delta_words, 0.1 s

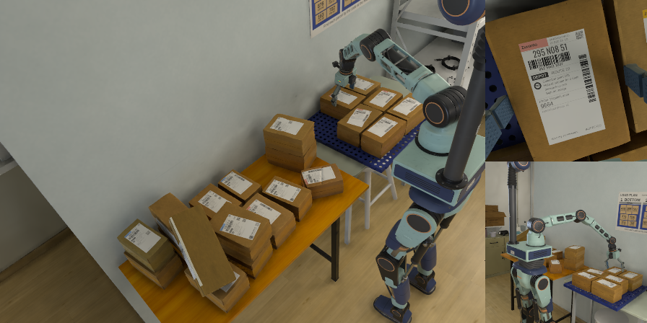R 333 1198 1659, -2 97 22, 73 -14 67, 138. Base. Camera 2027, -11 68 72, 99 16 0

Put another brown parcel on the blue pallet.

R left 1 up 12 near 2 B500500500
